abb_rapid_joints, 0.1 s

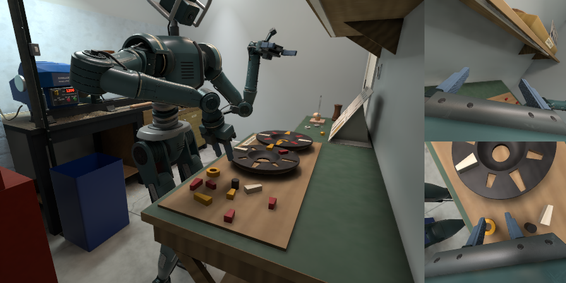R joints 77 71 -98 125 -97 54 -21, 364 -205 937, 11 38 -92, 96 -27 0, 42. L joints 35 17 15 138 -120 88 12, 444 185 1288, 78 -62 -7, -60 -77 22, 110. Torso joints 462. Base. Camera 680 -896 1228, -44 84 -31, 88 47 1
T_ROB_R: MoveAbsJ [76.9,71.1,-98.3,125.2,-97.0,53.6,-21.5], vmax, fine, tool0;
T_ROB_R: g_MoveTo 41.8;
T_ROB_L: MoveAbsJ [35.1,16.6,14.6,138.2,-119.9,88.1,11.7], vmax, fine, tool0;
T_ROB_L: g_MoveTo 110.0;
Set_torso [461.6];
Set_base [0.0,0.0,0.0];

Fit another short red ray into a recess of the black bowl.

T_ROB_R: MoveAbsJ [74.9,78.2,-98.0,122.7,-93.9,51.9,-27.9], vmax, fine, tool0;
T_ROB_L: MoveAbsJ [35.1,16.6,14.6,138.2,-120.0,88.1,11.7], vmax, fine, tool0;
Set_base [-0.1,-0.1,0.0];
